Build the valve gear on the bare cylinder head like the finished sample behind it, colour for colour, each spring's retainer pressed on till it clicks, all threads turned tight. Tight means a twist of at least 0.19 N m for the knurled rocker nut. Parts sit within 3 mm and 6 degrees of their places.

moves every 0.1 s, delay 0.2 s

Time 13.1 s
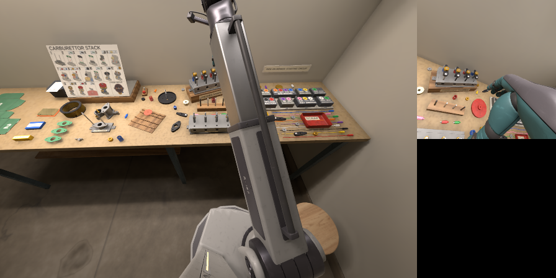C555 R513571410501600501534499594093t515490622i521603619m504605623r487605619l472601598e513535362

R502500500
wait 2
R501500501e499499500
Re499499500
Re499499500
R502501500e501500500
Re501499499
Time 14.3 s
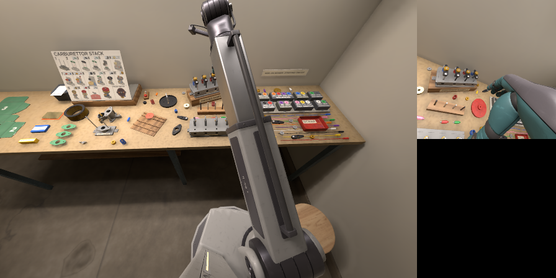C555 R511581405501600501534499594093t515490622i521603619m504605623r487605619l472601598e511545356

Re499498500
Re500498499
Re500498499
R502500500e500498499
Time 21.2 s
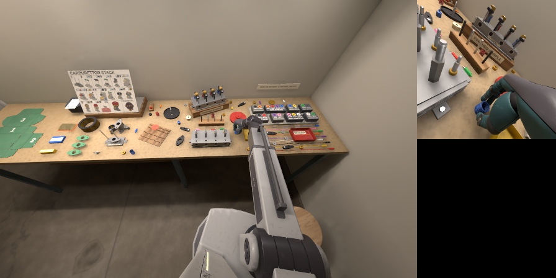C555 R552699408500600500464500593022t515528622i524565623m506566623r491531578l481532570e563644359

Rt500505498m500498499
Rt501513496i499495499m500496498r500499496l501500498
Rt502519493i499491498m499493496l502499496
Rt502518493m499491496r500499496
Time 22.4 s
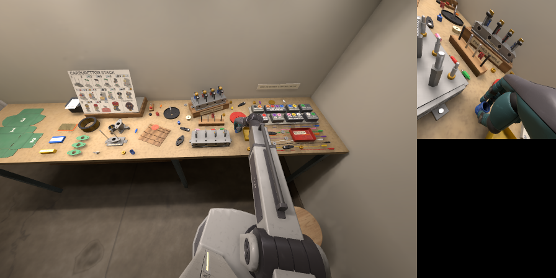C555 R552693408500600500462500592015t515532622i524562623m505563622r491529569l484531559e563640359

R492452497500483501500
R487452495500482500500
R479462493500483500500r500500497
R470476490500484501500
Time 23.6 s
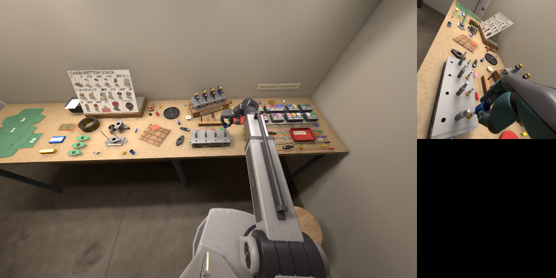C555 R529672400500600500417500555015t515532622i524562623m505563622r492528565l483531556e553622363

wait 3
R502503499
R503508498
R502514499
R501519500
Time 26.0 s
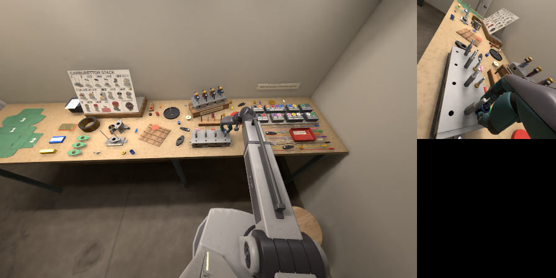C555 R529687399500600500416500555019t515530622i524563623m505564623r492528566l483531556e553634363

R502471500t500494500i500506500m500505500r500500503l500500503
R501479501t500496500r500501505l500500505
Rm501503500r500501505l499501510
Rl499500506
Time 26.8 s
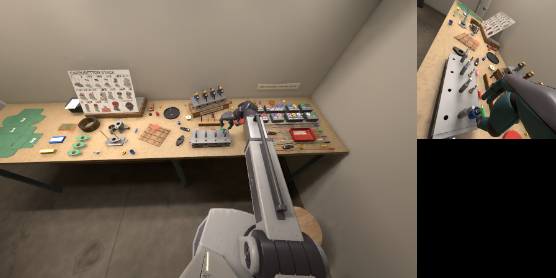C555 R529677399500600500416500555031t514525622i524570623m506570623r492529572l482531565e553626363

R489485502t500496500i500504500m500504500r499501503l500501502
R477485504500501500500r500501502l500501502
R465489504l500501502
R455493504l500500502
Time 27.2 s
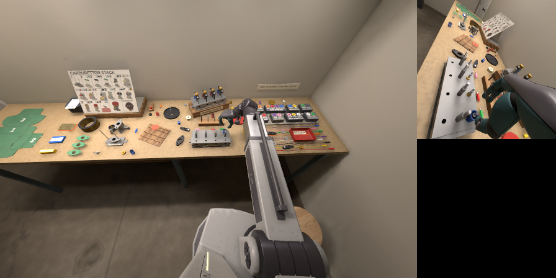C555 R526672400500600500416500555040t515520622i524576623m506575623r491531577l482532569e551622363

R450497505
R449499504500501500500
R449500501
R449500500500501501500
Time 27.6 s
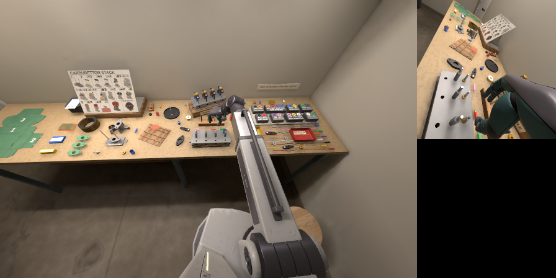C555 R507669402501600500417501556042t515519622i524576623m506576623r492532578l482532570e535619365

R449500499
R449499497
R450499496
R449500495500501501500
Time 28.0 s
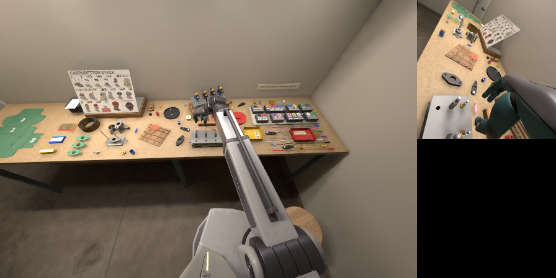C555 R484669401501600499418501557042t515519622i524576623m506576623r492532578l482532570e515619365

R449500493
R450500492
R451499491
R450500489500501500500
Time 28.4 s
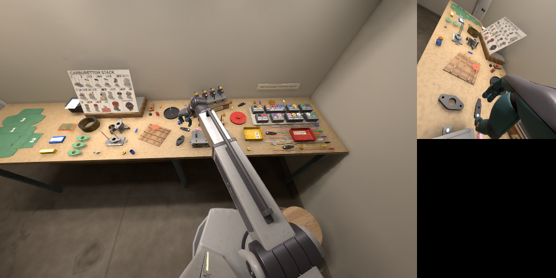C555 R461669399500600499418501558042t515519622i524576623m506576623r492532578l482532570e496619363

R451500487
R451499486
R452499485
R452500484500501501500
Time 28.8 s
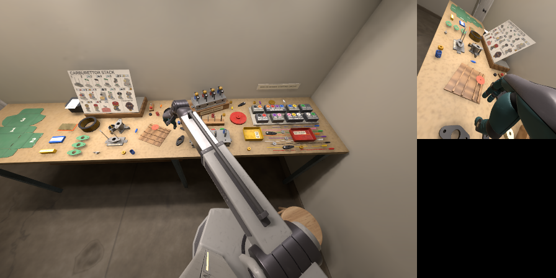C555 R438669394501600499419501559042t515519622i524576623m506576623r492532578l482532570e476619360

R452500482
R454500480
R453500479
R454501479500501500500
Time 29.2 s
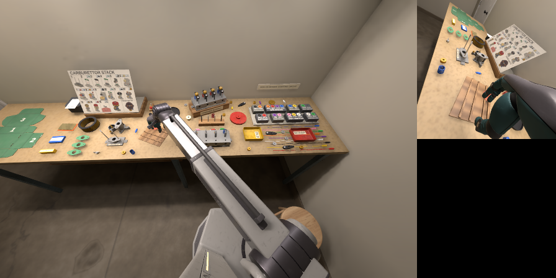C555 R416669386500600499419501559042t515519622i524576623m506576623r492532578l482532570e457619354

R455505477
R457509476
R460516477500501501500
R464524479
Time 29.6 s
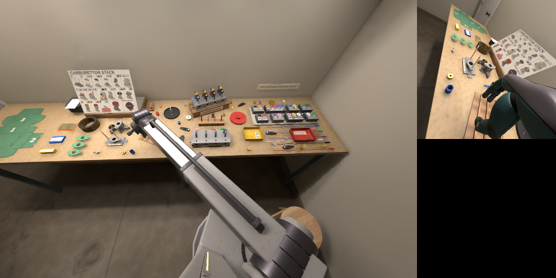C555 R395670376501600499420501560042t515519622i524576623m506576623r492532578l482532570e438620346

R473534483
R482539488
R492535494
R499526498
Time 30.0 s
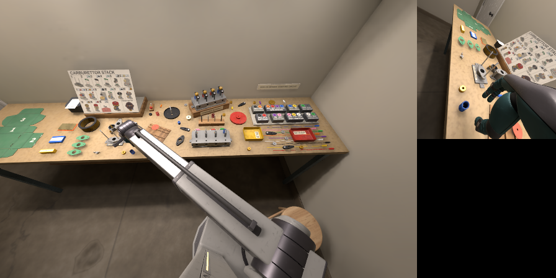C555 R380679368500600500421501561042t515519622i524576623m506576623r492532578l482532570e423629338

R501514500
R502504501
hold
hold
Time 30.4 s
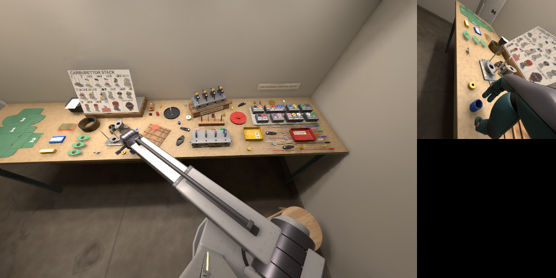C555 R377693365500600499421500561042t515519622i524576623m506576623r492532578l482532570e421640336

hold
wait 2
R501499500500501500500
R500500500t500502500i500499500m500498500
R497502500t500505500i500496500m500495500
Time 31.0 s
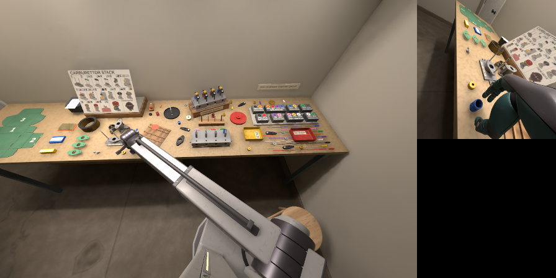C555 R377693365500600500421500561042t515519622i524576623m506576623r492532578l482532570e421640336

R494505500m500495500
R494509499t500504500i500496500m500495500
R496511499t500504500i500496500m500495500
R498510500t500504500i500496500m500495500
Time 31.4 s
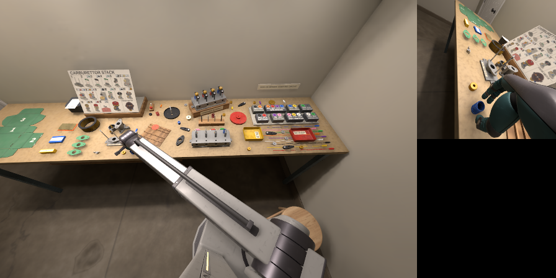C555 R374695365500600500421500561033t515524622i524572623m506571623r492532578l482532570e419641336

R500507501t500504500i500496500m500495500
Rt500504500i500496500m500495500
R502500500500499500500t500504500i500496500m500495500
Rt500504500i500496500m500495500
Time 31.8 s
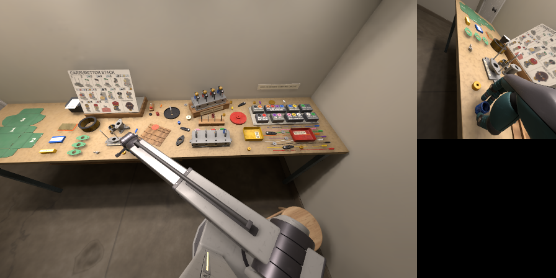C555 R373699365500600500421500561023t515528622i524567623m506565623r492532578l482532570e418645336

Rt500499500i500496500m500500499
R501499501500501500500i500496499m500500499
Ri500495499
Rt500503499i500501500
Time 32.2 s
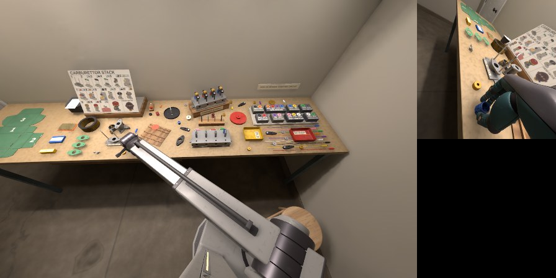C555 R374699365500600500421500561019t516529623i524563623m506563624r492532578l482532570e418645336

Rt501510497i499499500m500497499r500499498l501500499
Rt501511497i499498500m500496499r500499496l502499496
Ri499495499m500495498
R501499501500499500500t500510498i499494499m499494498r500499496l502499496
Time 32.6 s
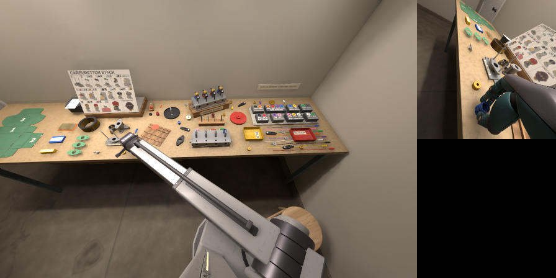C555 R373699365500600500421500561018t516530622i524563623m506563623r492531577l482532569e418645336

Rt500511496i499493498m499493497r500499496l501499496
Rt501512496r500499496l501499496
R501500500500501501500t501513496i499493499m500492498r500499496l501499496
Rt501514496r500499496l501500497
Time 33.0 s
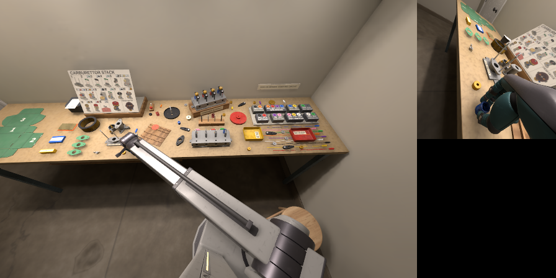C555 R373699365501600500420501561016t515531622i524562623m506562622r492530573l483530564e418645336

Ri499492498m500492497r500499496l501500497
Rr500499496
R501498501t501515495r500499496l500501498
R501492501t501516494r500500496
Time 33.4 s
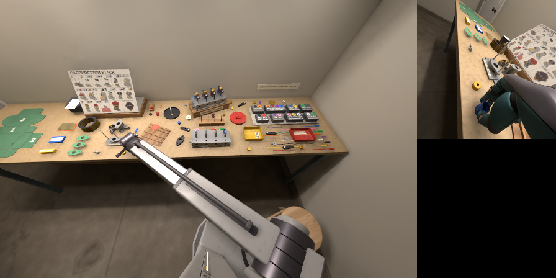C555 R373699365500600500421500561016t515530622i524561623m506561623r492529568l484530559e418645336

R502485500l500501499
R503476500t501517494
R505467502i498492498m500491496r499501497
R511458504
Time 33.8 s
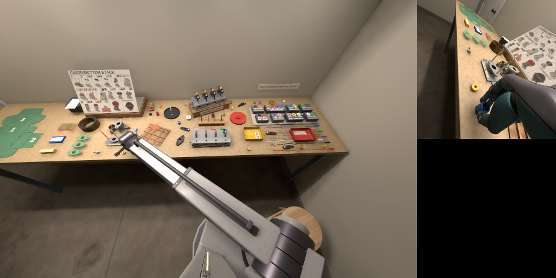C555 R374696365500600500421500561016t515531622i524561623m506562623r492528565l483531557e418642336

R519453506i498491498
R529457509t501518494
R538463512
R545473515
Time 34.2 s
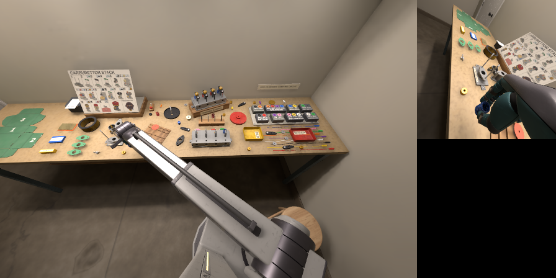C555 R378679366500600500421500561016t515531622i523562623m506562623r492529564l483531556e423627337

R549482516
R551490516
R552495516
R553498517
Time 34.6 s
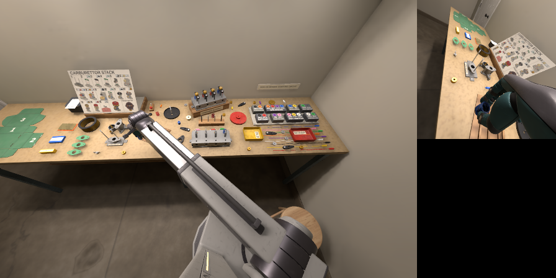C555 R399666373499600500421500561016t515530622i523561623m506562623r492529564l483531556e440617341

R553499517
R552499516
R553499517
R553500517
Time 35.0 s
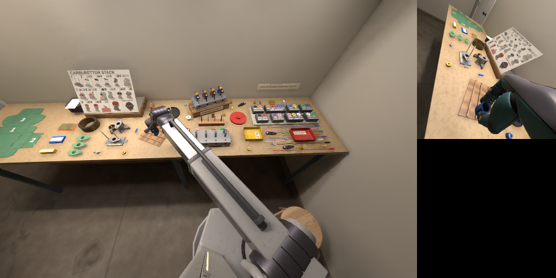C555 R422665380500600500421500561016t515530622i523561623m506562623r492529564l483531556e460616346

R553500517500499500500
R553499517
R552499516
R553501516
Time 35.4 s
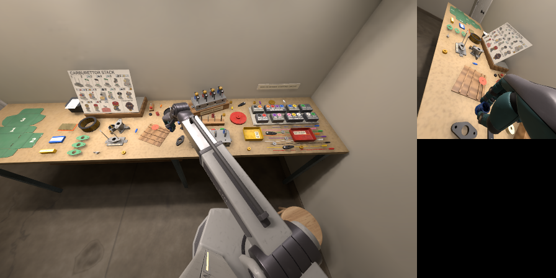C555 R445665387499600500421499561016t515530622i523561623m506562623r492529564l483531556e481616351

R552502516
R551507516
R545512514
R531517510
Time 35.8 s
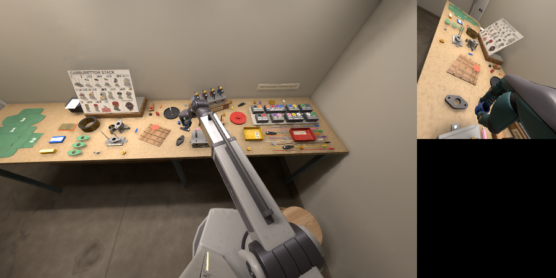C555 R468666394499600500421500561016t515530622i523561623m506562623r492529564l483531556e500616356

R516519505
R507513502t503519493i499492498m499491496
R503504501
hold
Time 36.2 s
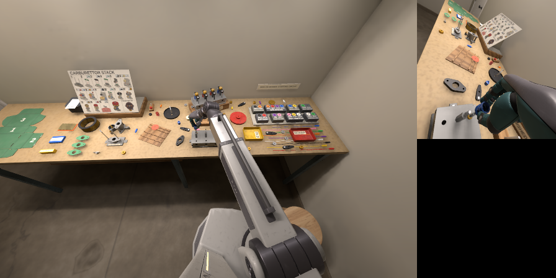C555 R479674397500600500421500561016t515530622i523561623m506561623r492529564l483531556e511622360

hold
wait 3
R501501500
R501504500
R501511500
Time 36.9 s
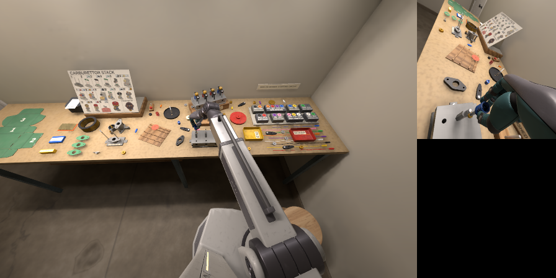C555 R479674398500600500421500561015t515530622i524561623m506561622r492529564l483531556e512623360

R501517500
R501520501
R501520501
R501515500
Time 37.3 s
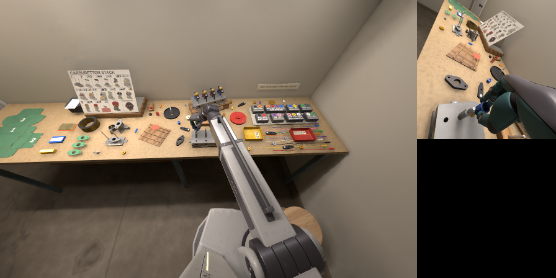C555 R479679397500600500421500561015t515530622i524561623m506561622r492529564l483531556e511627360

R501508500
R501505500
R501504500t501518494
R501503500
